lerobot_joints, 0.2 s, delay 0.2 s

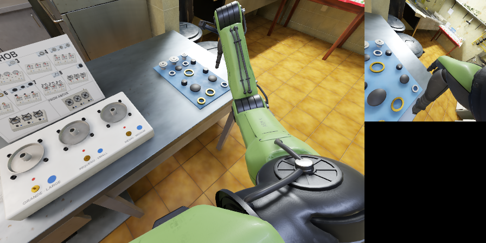R joints 48 32 85 -106 36, 596 -459 192, -1 0 -100, 57 -82 0, 72, tips 15 -13 123, 15 106 124, 7 43 74, -10 41 66. Torso joints 720. Base. Head -26 54. Camera 117 -31 585, 52 -25 -81, -44 -90 0
{"j1.pos": 47.6, "j2.pos": 32.4, "j3.pos": 84.9, "j4.pos": -106.2, "j5.pos": 36.3, "grip.pos": 75, "thumb_x.pos": 15.2, "thumb_y.pos": -12.5, "thumb_z.pos": 122.9, "index_x.pos": 15.2, "index_y.pos": 105.7, "index_z.pos": 123.7, "middle_x.pos": 6.7, "middle_y.pos": 43.4, "middle_z.pos": 74.2, "ring_x.pos": -10.3, "ring_y.pos": 40.5, "ring_z.pos": 66.3, "t1.pos": 720.4, "forward.pos": 0.0, "left.pos": 0.0, "turn_left.pos": 0.0, "pan.pos": -25.9, "tilt.pos": 54.5}

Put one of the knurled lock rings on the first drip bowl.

{"j1.pos": 47.5, "j2.pos": 32.5, "j3.pos": 85.5, "j4.pos": -106.5, "j5.pos": 36.4, "grip.pos": 75, "thumb_x.pos": 15.3, "thumb_y.pos": -12.6, "thumb_z.pos": 122.9, "index_x.pos": 15.3, "index_y.pos": 105.2, "index_z.pos": 123.6, "middle_x.pos": 6.6, "middle_y.pos": 43.4, "middle_z.pos": 74.3, "ring_x.pos": -10.2, "ring_y.pos": 40.5, "ring_z.pos": 66.4, "t1.pos": 720.4, "forward.pos": 50.5, "left.pos": -3.1, "turn_left.pos": -7.3, "pan.pos": -25.8, "tilt.pos": 54.5}
